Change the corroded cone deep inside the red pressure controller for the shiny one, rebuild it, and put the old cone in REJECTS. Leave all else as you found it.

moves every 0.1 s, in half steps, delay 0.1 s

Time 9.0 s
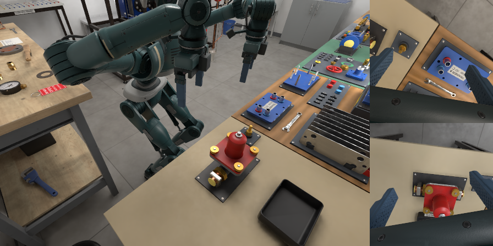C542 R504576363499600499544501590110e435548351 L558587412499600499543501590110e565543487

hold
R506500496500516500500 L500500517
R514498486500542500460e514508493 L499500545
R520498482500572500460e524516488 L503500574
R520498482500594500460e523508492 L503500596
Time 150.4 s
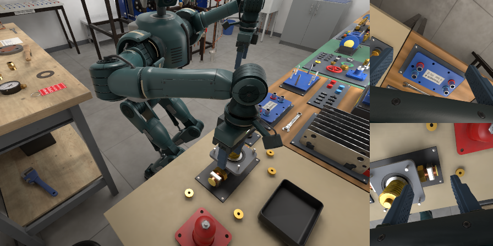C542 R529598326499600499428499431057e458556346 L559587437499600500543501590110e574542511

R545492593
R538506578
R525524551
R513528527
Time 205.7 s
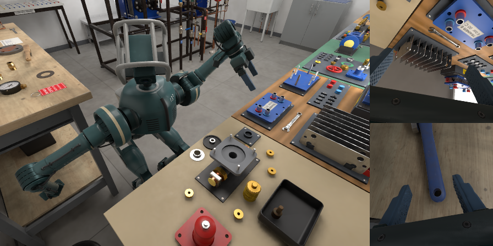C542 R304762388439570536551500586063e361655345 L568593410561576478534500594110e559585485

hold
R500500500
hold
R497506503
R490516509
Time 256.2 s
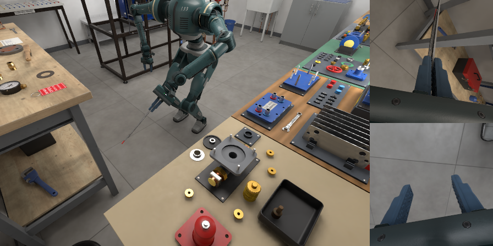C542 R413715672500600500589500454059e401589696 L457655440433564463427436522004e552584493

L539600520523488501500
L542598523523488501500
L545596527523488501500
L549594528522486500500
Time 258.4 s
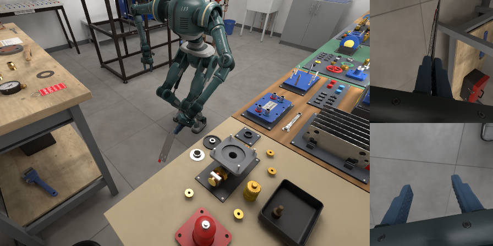C542 R413715672500600500589500454059e401590696 L487711457441578478429437469004e560616505

L571576543517480500500
L573572544517480500500
L576568541518478498500
L577566544516478498500
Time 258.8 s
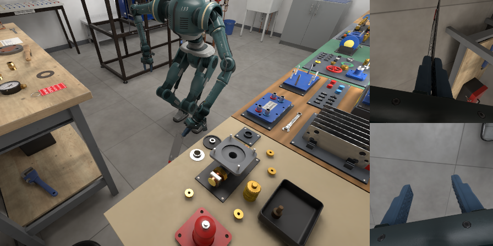C542 R413715672500600500589500454059e401590696 L501726465444580480434442452004e565624512

L581560541513476499500
L585558540513474499500
L588552537512474498500
L591548536510472497500e519524549
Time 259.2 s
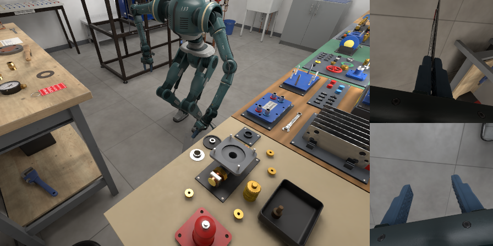C542 R413715672500600500589500454059e401590696 L519739474449583478444449435004e570631521

L597542532507470498500e521522549
L598538528507468498500e522518547
L602530519503468497500
L605522512501466496500
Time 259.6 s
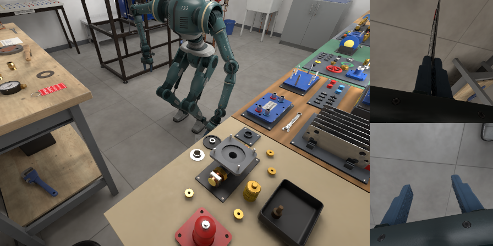C542 R413715672500600500589500454059e402590696 L539747481456585473459454421004e575635531

L609512502497464497500
L612506495495462496500
L612496484493462497500
L610490479491462496500
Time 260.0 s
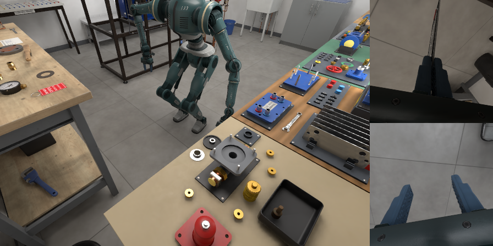C542 R413715672500600500589500454059e402589696 L562750481467586461480453414004e580637539

L609482474489462496500
L609476470486462497500
L608470467484462496500
L605466469483462495500
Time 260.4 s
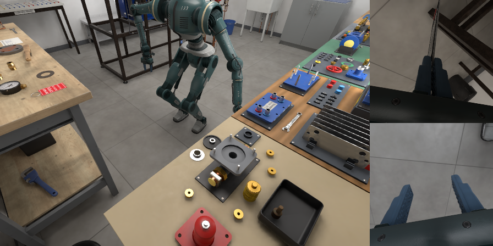C542 R413715672500600500589500454059e402589696 L585746475482582446502446416004e584637543

L603462468483462495500
L604460470482460497500
L604454470481460499500
L605452475481458499500
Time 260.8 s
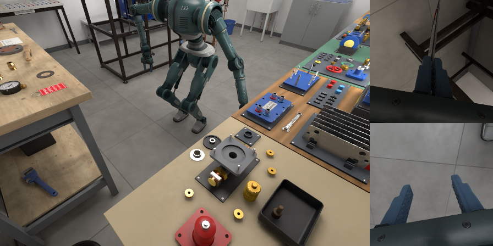C542 R413715672500600500589500454059e402589696 L607738469501575434523435427004e586637546

L604450477481456499500
L602450482481456499500
L584458488483462500500
L561470494487472501500
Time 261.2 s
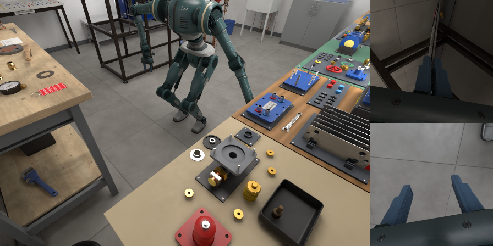C542 R413715672500600500589500454059e402589696 L628727465523566428542427446004e587636547

L531484497491484501500
hold
L500498500
hold
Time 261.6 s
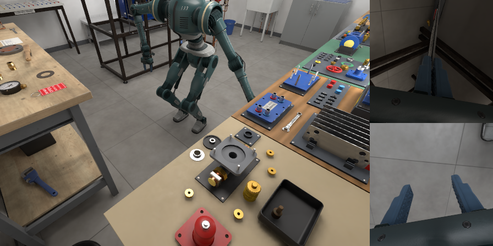C542 R413715672500600500589500454059e402589696 L634725465530563428548425455004e586637546

hold
hold
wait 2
Le492506499
hold
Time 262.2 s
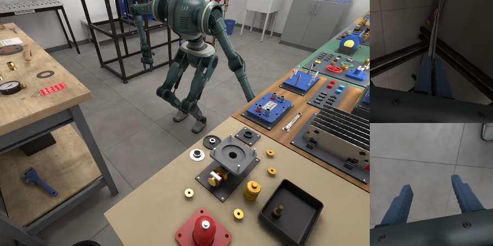C542 R413715672500600500589500454059e402589696 L634725465530563428548425454004e586637546

Le489508500
hold
Le489508500
hold
